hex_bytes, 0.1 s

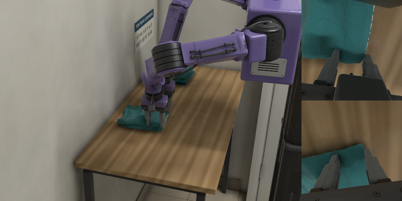R 58 801 1544, 2 100 6, 95 0 -30, 46. L 27 803 1421, 6 99 16, 96 -1 -29, 46. Base. Camera 842, 0 45 90, 100 -1 0

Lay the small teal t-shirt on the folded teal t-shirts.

7FB81280B8008008009DD80880C8018157F38049D4800800800
